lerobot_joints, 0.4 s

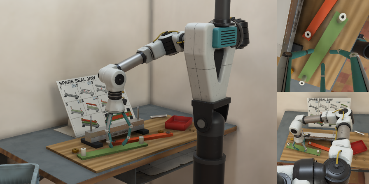R joints 82 18 -107 91 -100 70 93, 447 35 52, 1 0 -100, -95 30 0, 61, tips 0 -43 199, 29 17 198, -29 17 198. Torso joints 465. Base. Camera -739 1330 674, 62 -76 -22, -77 -63 0
{"j1.pos": 81.5, "j2.pos": 18.4, "j3.pos": -107.2, "j4.pos": 90.8, "j5.pos": -99.6, "j6.pos": 70.3, "j7.pos": 93.1, "grip.pos": 35, "thumb_x.pos": 0.0, "thumb_y.pos": -43.4, "thumb_z.pos": 198.8, "index_x.pos": 29.5, "index_y.pos": 17.1, "index_z.pos": 198.1, "middle_x.pos": -29.3, "middle_y.pos": 16.9, "middle_z.pos": 198.2, "t1.pos": 465.4, "forward.pos": 0.0, "left.pos": 0.0, "turn_left.pos": 0.0}

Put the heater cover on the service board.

{"j1.pos": 86.9, "j2.pos": 24.1, "j3.pos": -104.5, "j4.pos": 92.5, "j5.pos": -94.1, "j6.pos": 74.5, "j7.pos": 83.7, "grip.pos": 45, "thumb_x.pos": 0.0, "thumb_y.pos": -45.6, "thumb_z.pos": 199.5, "index_x.pos": 39.0, "index_y.pos": 22.6, "index_z.pos": 199.8, "middle_x.pos": -39.5, "middle_y.pos": 22.3, "middle_z.pos": 199.9, "t1.pos": 465.8, "forward.pos": 0.1, "left.pos": 0.0, "turn_left.pos": 0.0}
